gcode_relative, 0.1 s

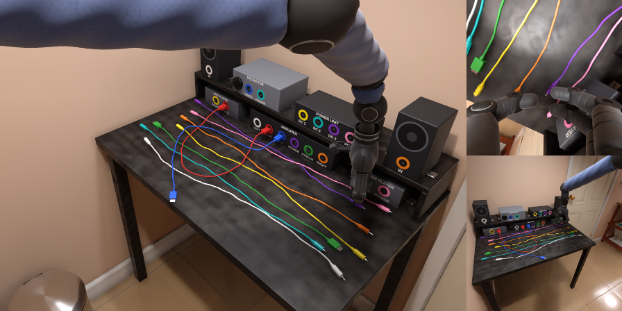R 332 -1090 60, -5 -9 -99, 90 -43 -1, 19, tips 0 -22 158, 15 20 160, -15 19 160. Base. Camera -411 -650 775, 80 -10 -60, -12 -99 1

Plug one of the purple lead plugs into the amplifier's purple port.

G91 G1 X1.6 Y-0.6 Z0.4 A-0.3 B0.1 C4.0 S18.2
